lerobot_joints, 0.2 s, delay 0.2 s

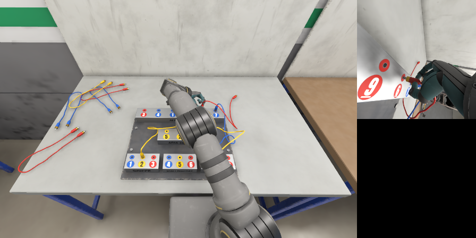R joints -32 56 -18 63 -42 74 52, 575 38 75, -36 -61 -71, 86 -51 0, 1, tips 15 31 90, 15 52 91, 6 38 53. Torso joints 523. Base. Head 0 50. Camera 17 159 651, 64 0 -77, 0 -100 0
{"j1.pos": -31.9, "j2.pos": 55.7, "j3.pos": -17.8, "j4.pos": 62.6, "j5.pos": -42.5, "j6.pos": 73.9, "j7.pos": 52.1, "grip.pos": 2, "thumb_x.pos": 14.5, "thumb_y.pos": 30.9, "thumb_z.pos": 89.6, "index_x.pos": 15.2, "index_y.pos": 51.9, "index_z.pos": 90.9, "middle_x.pos": 5.7, "middle_y.pos": 37.7, "middle_z.pos": 53.3, "t1.pos": 523.1, "forward.pos": 0.0, "left.pos": 0.0, "turn_left.pos": 0.0, "pan.pos": 0.0, "tilt.pos": 50.0}

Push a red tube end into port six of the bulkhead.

{"j1.pos": -32.0, "j2.pos": 56.3, "j3.pos": -17.8, "j4.pos": 62.8, "j5.pos": -42.5, "j6.pos": 73.4, "j7.pos": 52.8, "grip.pos": 0, "thumb_x.pos": 16.2, "thumb_y.pos": 39.9, "thumb_z.pos": 85.0, "index_x.pos": 16.9, "index_y.pos": 42.5, "index_z.pos": 86.0, "middle_x.pos": 5.7, "middle_y.pos": 37.7, "middle_z.pos": 53.4, "t1.pos": 523.1, "forward.pos": 0.0, "left.pos": 0.1, "turn_left.pos": 0.0, "pan.pos": 0.0, "tilt.pos": 50.0}
